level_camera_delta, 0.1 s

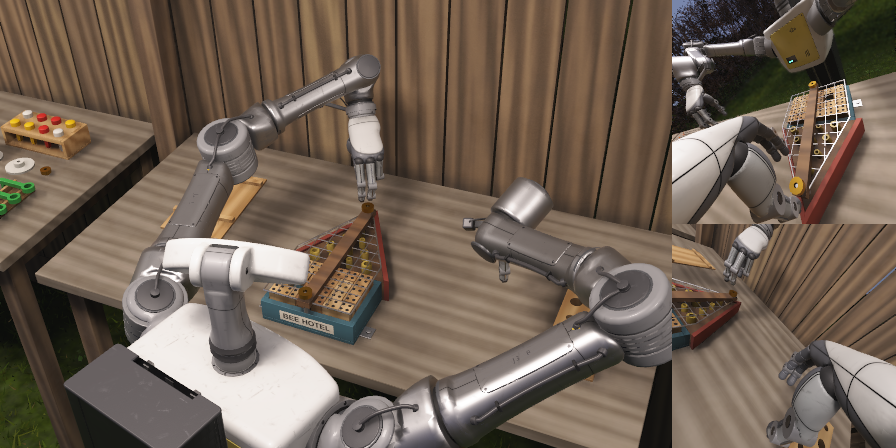R 264 1015 1227, 0 100 0, 11 0 99, 60, tips 12 13 134, 26 89 136, 7 89 135, -11 43 71. L 11 1030 1520, -1 100 0, -20 0 98, 59, tips 12 -13 134, 26 -89 135, 7 -89 136, -11 -44 71. Base. Camera 1188, -3 60 80, 100 4 0

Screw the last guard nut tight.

R500500501500500500499t500500500i500500500m500500500r500500500 L484483502500480499501t500500500i500500500m500500500r500500500 B500500500
